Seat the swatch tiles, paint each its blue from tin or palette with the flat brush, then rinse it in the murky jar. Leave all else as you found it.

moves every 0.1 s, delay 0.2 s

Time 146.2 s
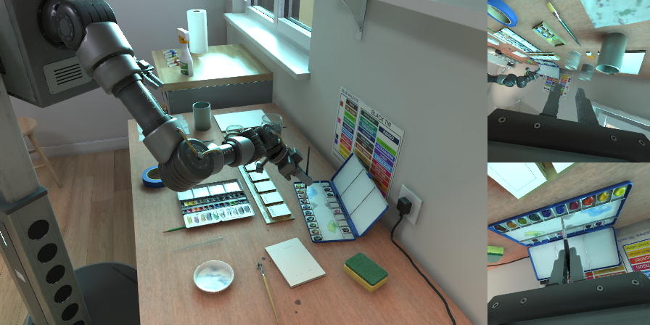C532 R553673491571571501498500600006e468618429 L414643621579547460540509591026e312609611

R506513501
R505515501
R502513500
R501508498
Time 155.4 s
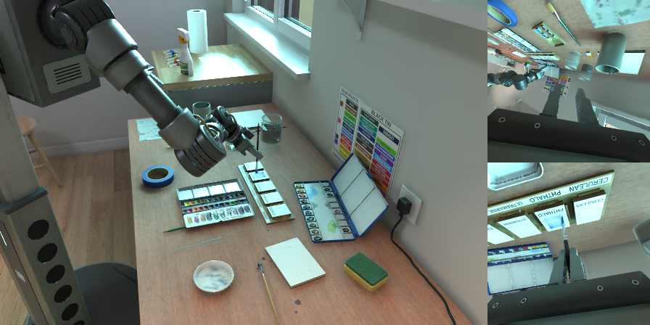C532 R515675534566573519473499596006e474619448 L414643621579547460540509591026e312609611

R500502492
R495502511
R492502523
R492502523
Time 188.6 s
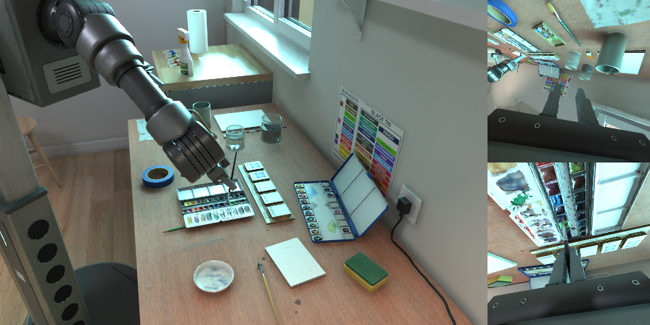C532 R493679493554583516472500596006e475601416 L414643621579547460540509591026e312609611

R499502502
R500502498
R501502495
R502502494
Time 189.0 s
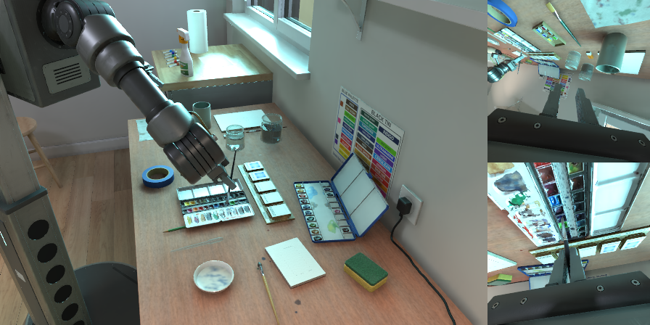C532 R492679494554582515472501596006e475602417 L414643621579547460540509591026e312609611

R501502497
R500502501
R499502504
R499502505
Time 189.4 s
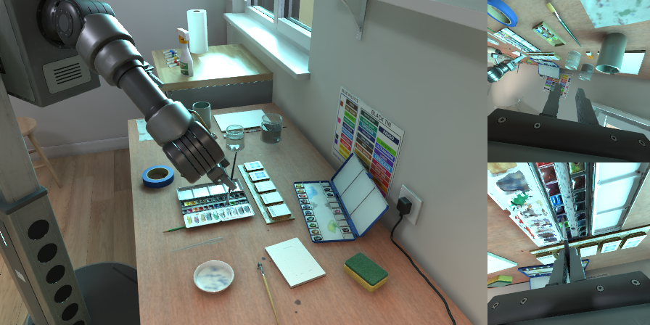C532 R493679493554583516472499596006e475601416 L414643621579547460540509591026e312609611

R499502502
R500502498
R501502495
R502502494
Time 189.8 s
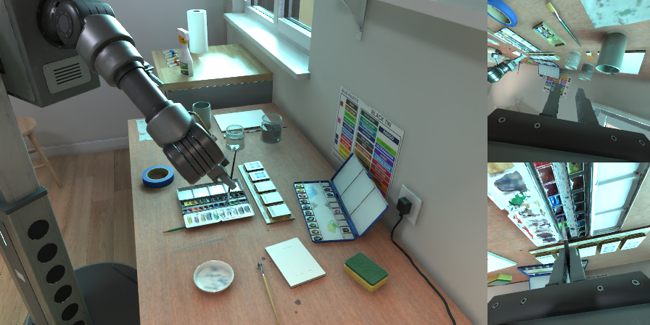C532 R492679494554583515472501596006e475602417 L414643621579547460540509591026e312609611

R502502494
hold
hold
hold
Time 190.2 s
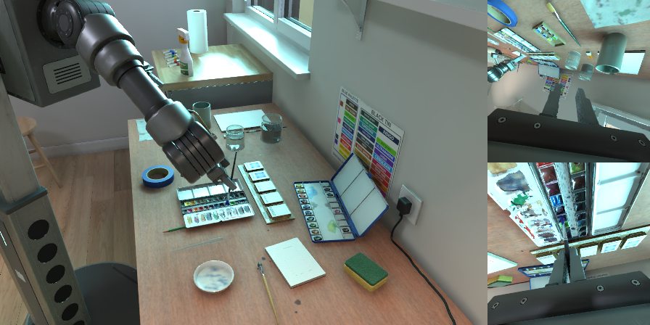C532 R493679493554583516472499596006e475601415 L414643621579547460540509591026e312609611

R501492499
R503482500499500499500
R512477509500501496500e513492508
R520479519501502493500e522495525
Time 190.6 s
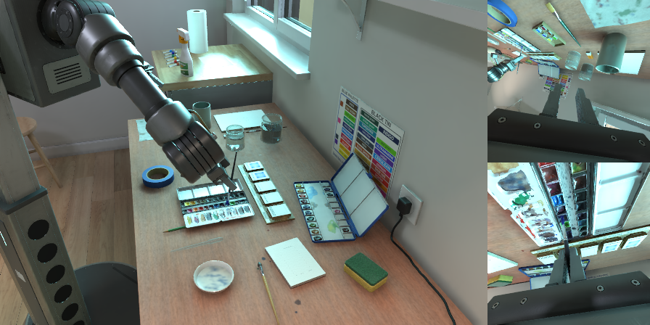C532 R493679493554583516472500596006e475600415 L414643621579547460540509591026e312609611

R525482523501501492500e515503525
R523490519500500495500e493515508
R522496514500500497500e478524496
R521497510e476524496
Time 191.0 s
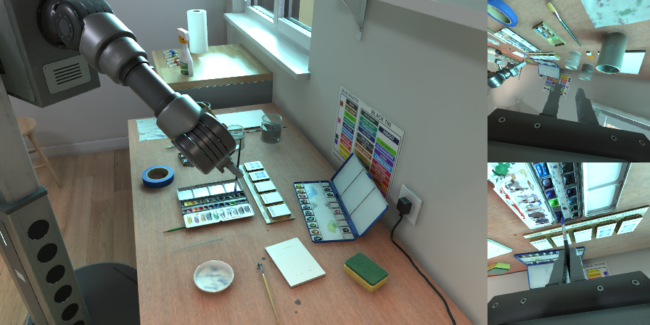C532 R500669499561578516473501596006e481599421 L414643621579547460540509591026e312609611

R522498512501500498500e480522502
R530500520502499497500e485522511
R535503526503499497500e493519519
R532504525503499496500e503511521
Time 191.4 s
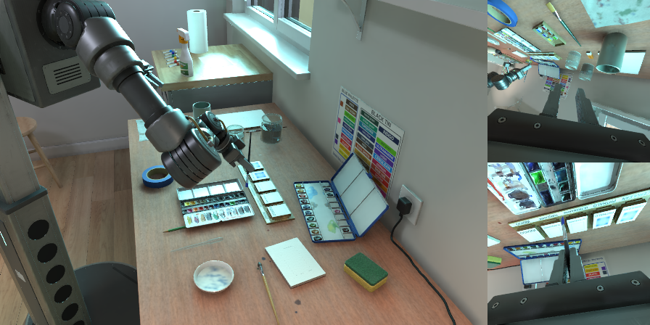C532 R508668504563576516474502596006e472608420 L414643621579547460540509591026e312609611

R521505518502499497500e507504517
R509503509501499498500e505500509
R503500503e502499503
hold
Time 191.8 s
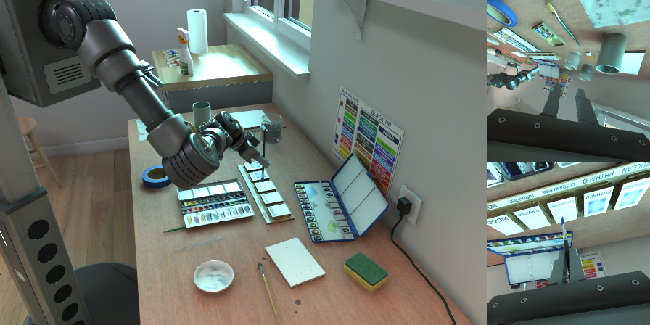C532 R520670513566573519472500596006e471614428 L414643621579547460540509591026e312609611

hold
hold
R497504503500500501500
R493508507501500502500
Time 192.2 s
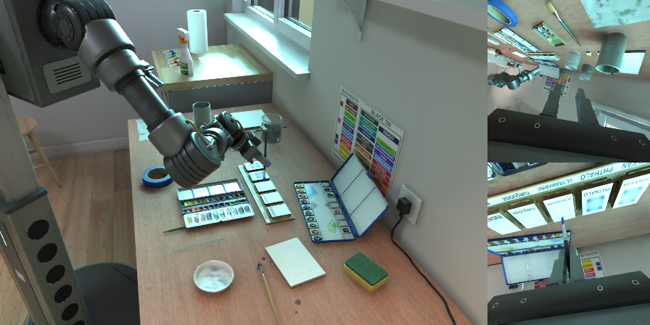C532 R521670514567572519472500596006e472614429 L414643621579547460540509591026e312609611

R492510509501500503500
R493510508501500503500
R496509505
R498509501
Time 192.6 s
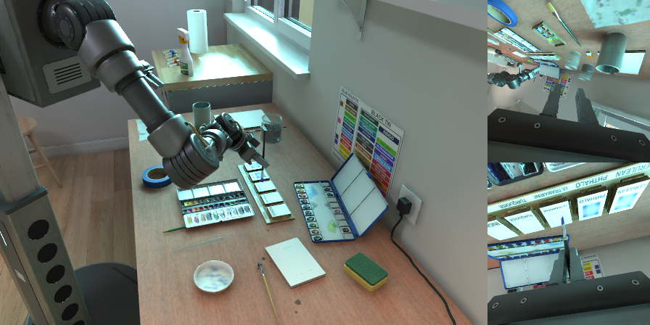C532 R519673516565573520472499596006e470616431 L414643621579547460540509591026e312609611

R502505493
R505503484
R507503477
R507502477
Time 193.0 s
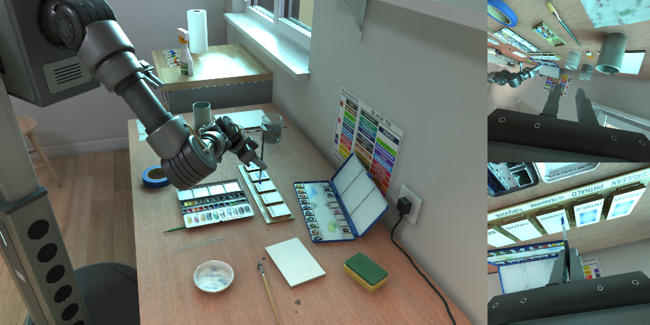C532 R519676517564574521472497596006e469617431 L414643621579547460540509591026e312609611

R504502493
R499502512
R495502525
R494502525
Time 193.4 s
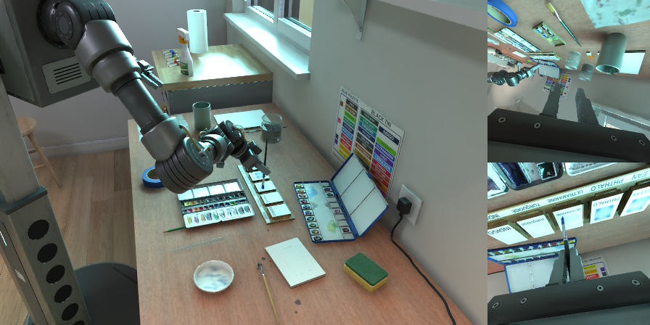C532 R521676510564574521472497596006e468615426 L414643621579547460540509591026e312609611

R499502507
R505502488
R509502475
R509502475
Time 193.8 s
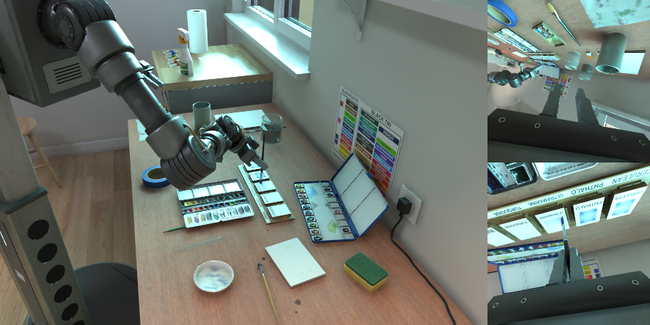C532 R519676518564574520472498596006e469618432 L414643621579547460540509591026e312609611

R504502493
R498502513
R495502525e505507521
R495502524e505506520
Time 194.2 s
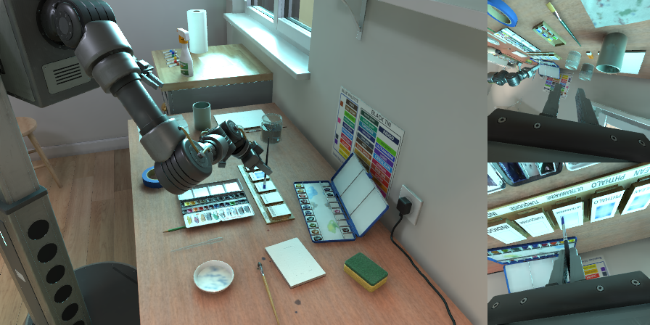C532 R522676510564574521472497596006e467616426 L414643621579547460540509591026e312609611

R500502506
R505502488
R509502476
R509502476
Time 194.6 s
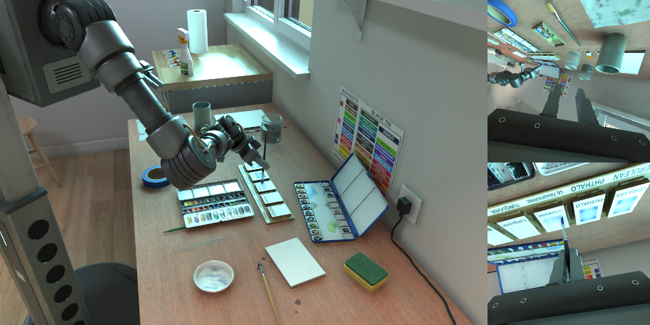C532 R520676518564574520472498596006e469618433 L414643621579547460540509591026e312609611

R504502493
R498502512
R494502525
R494502524
